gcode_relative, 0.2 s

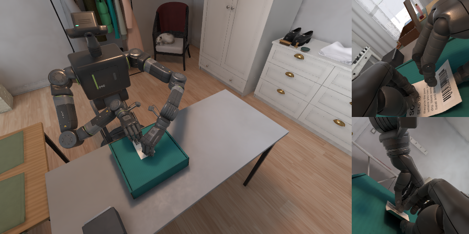R 529 -6 108, 71 0 -70, 70 2 71, 18, tips 15 29 125, 21 62 126, 4 62 125, -12 62 122, -27 64 110. L 603 -4 88, 7 -26 -96, -25 93 -27, 0, tips 13 -46 123, 21 -52 126, 4 -51 125, -13 -51 122, -28 -52 110. Base. Camera 1069 -138 782, -59 39 -71, 56 83 -1

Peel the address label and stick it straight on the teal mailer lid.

T1 G91 G1 X0.0 Y0.0 Z0.0 A0.0 B0.0 C0.0 S18.1
T2 M100 (thumb) 0.0 1.4 0.4
